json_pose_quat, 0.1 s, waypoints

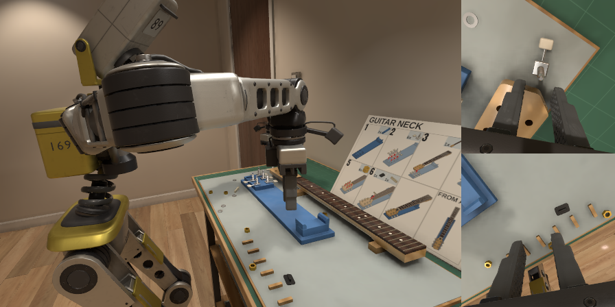R 412 -309 164, 0 -1 -100, -28 -96 1, 29. L 602 265 71, 0 0 -100, 92 39 0, 29. Base. Camera 205 -771 402, 19 95 -26, 97 -21 -8
{"right": {"position": [0.412, -0.309, 0.164], "rotation": [0.003, 0.990, -0.142, 0.001], "gripper": 0.029}, "left": {"position": [0.602, 0.265, 0.071], "rotation": [0.001, -0.553, -0.833, -0.002], "gripper": 0.029}, "base": [0.000, 0.000, 0.000]}

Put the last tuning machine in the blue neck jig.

{"right": {"rotation": [0.000, 0.990, -0.143, -0.002]}}
